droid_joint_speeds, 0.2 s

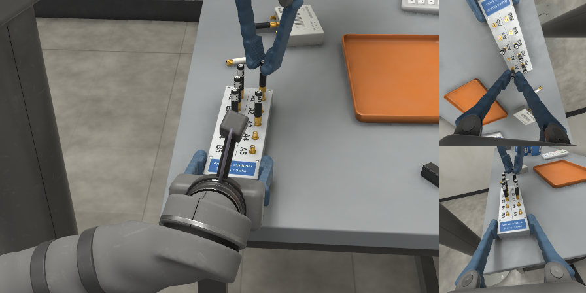R joints 20 23 -24 102 -121 109 -103, 404 -22 24, -28 86 -42, 95 31 0, 69. L joints 94 41 -97 129 -122 102 132, 378 131 91, 0 0 -100, -97 24 0, 8. Camera 694 -627 604, -35 69 -63, 90 45 -1

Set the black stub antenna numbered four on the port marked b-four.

[0.00, 0.00, 0.00, 0.00, 0.00, 0.00, 0.00, 0.52, 0.15, 0.01, 0.11, 0.00, 0.16, 0.12, -0.07, 1.00]
